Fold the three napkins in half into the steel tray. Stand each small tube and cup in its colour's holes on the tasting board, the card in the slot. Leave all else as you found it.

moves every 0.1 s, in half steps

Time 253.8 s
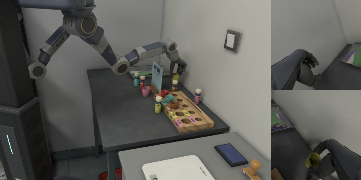C526 R569617562497600504579500561038t515517624i523571625m507571626r490541558l478541553e484583506 L441580594531589534480541411028t515475625i521432626m504432625r488431621l473429609e375597512

R498444496e506484517
R497446492
R497458472
R500468450500504500500
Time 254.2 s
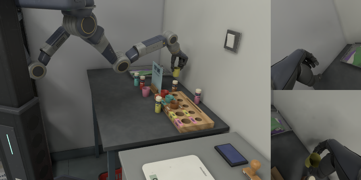C526 R569607558498600504579500561038t515517624i523571625m507571626r490541558l478541553e485581507 L441580594531589534480541411028t515475625i521432626m504432625r488431621l473429609e375597513

R501476439
R499478438500504502500
R496488428500506502500t500508499r500501499l500501499
R493498420500508500500
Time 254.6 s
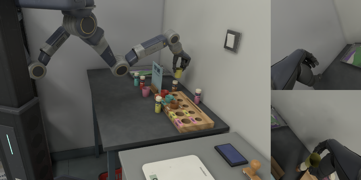C526 R569604543497600504582500558038t515517624i523571625m507571626r490542557l478541552e484585504 L441580594531589534480541411028t515475625i521432626m504432625r488431621l473429609e375597513

R490504417500510500500
R492504414500510500500t500509499i500496499
R492504412500508500500
R492504412498508502500m500494498r500501499
